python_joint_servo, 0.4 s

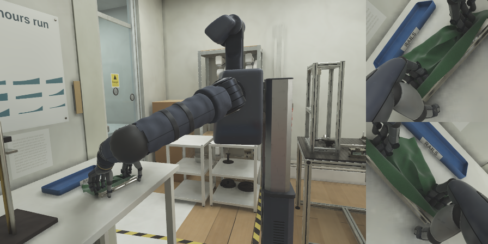R joints 67 16 -95 99 29 -82 92, 514 21 16, 0 0 -100, 100 -3 0, 48, tips 15 15 125, 21 78 125, 4 78 125, -12 79 122, -28 81 109. L joints 65 50 -88 100 56 -41 26, 556 176 16, 0 0 -100, -83 56 0, 48, tips 15 -16 125, 21 -79 125, 4 -78 126, -13 -79 121, -27 -81 109. Torso joints 786. Base. Camera 1 976 421, 26 -95 -14, -97 -26 -4
right.servo_j([1.171, 0.276, -1.663, 1.724, 0.504, -1.432, 1.611])
right.gripper.move(0.048)
right.move_thumb(0.015, 0.015, 0.125)
right.move_index(0.021, 0.078, 0.125)
right.move_middle(0.004, 0.078, 0.125)
right.move_ring(-0.012, 0.079, 0.122)
right.move_little(-0.028, 0.081, 0.109)
left.servo_j([1.132, 0.881, -1.529, 1.737, 0.970, -0.723, 0.450])
left.gripper.move(0.048)
left.move_thumb(0.015, -0.016, 0.125)
left.move_index(0.021, -0.079, 0.125)
left.move_middle(0.004, -0.078, 0.126)
left.move_ring(-0.013, -0.079, 0.121)
left.move_little(-0.027, -0.081, 0.109)
torso.move(0.786)
base.move(0.000, 0.000, 0.000)

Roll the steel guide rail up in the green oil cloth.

right.servo_j([1.171, 0.275, -1.662, 1.722, 0.505, -1.431, 1.610])
right.gripper.move(0.034)
right.move_thumb(0.015, 0.023, 0.125)
right.move_index(0.021, 0.071, 0.125)
right.move_middle(0.004, 0.071, 0.125)
right.move_ring(-0.012, 0.072, 0.122)
right.move_little(-0.028, 0.075, 0.109)
left.servo_j([1.135, 0.874, -1.528, 1.725, 0.977, -0.723, 0.442])
left.gripper.move(0.033)
left.move_thumb(0.015, -0.024, 0.125)
left.move_index(0.021, -0.072, 0.125)
left.move_middle(0.004, -0.069, 0.126)
left.move_ring(-0.013, -0.072, 0.121)
left.move_little(-0.027, -0.075, 0.109)
